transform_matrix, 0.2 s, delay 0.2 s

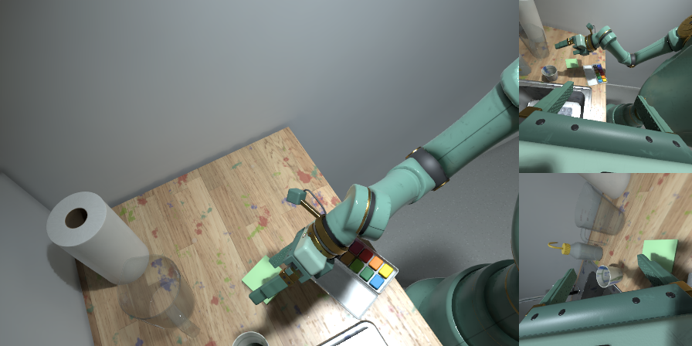R 572 -240 1069, 82 -9 -57, -51 -55 -66, 110. L 432 84 1283, -17 -79 -59, -99 15 8, 110. Camera 612 -18 1752, -15 -52 -84, -89 44 -11
right matrix: 0.256 -0.514 0.819 0.572 -0.830 -0.551 -0.087 -0.240 0.496 -0.657 -0.568 1.069; gripper: 0.110
left matrix: -0.025 -0.986 -0.165 0.432 -0.591 0.148 -0.793 0.084 0.807 0.078 -0.586 1.283; gripper: 0.110

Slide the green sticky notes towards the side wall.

right matrix: 0.611 -0.530 0.588 0.540 -0.499 -0.835 -0.232 -0.259 0.614 -0.152 -0.775 0.986
left matrix: -0.024 -0.986 -0.166 0.432 -0.591 0.148 -0.793 0.084 0.807 0.078 -0.586 1.283
